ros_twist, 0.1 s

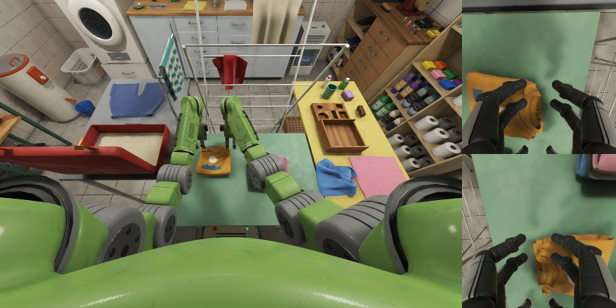R 550 2 881, -7 0 -100, -100 0 7, 40, tips 19 -28 147, 18 28 147, -18 28 147, -18 -28 147. L 552 164 880, -7 0 -100, 100 -1 -7, 40, tips 18 28 147, 18 -28 147, -18 -28 147, -18 28 147. Base. Head 0 62. Camera 99 1 1603, 47 0 -88, 0 -100 0

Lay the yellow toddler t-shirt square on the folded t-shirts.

right_twist: {linear: {x: -0.022, y: 0.003, z: -0.015}, angular: {x: 0.00, y: 0.00, z: 0.00}}
right_gripper: {position: 0.040}
right_thumb: {thumb_x: 0.000, thumb_y: 0.000, thumb_z: 0.000}
right_index: {index_x: 0.000, index_y: 0.000, index_z: 0.000}
right_middle: {middle_x: 0.000, middle_y: 0.000, middle_z: 0.000}
right_ring: {ring_x: 0.000, ring_y: 0.000, ring_z: 0.000}
left_twist: {linear: {x: -0.022, y: -0.023, z: -0.016}, angular: {x: 0.00, y: -0.04, z: 0.00}}
left_gripper: {position: 0.040}
left_thumb: {thumb_x: 0.000, thumb_y: 0.000, thumb_z: 0.000}
left_index: {index_x: 0.000, index_y: 0.000, index_z: 0.000}
left_middle: {middle_x: 0.000, middle_y: 0.000, middle_z: 0.000}
left_ring: {ring_x: 0.000, ring_y: 0.000, ring_z: 0.000}
cmd_vel: {linear: {x: 0.000, y: 0.000}, angular: {z: 0.00}}
head: {pan: 0.00, tilt: 0.00}
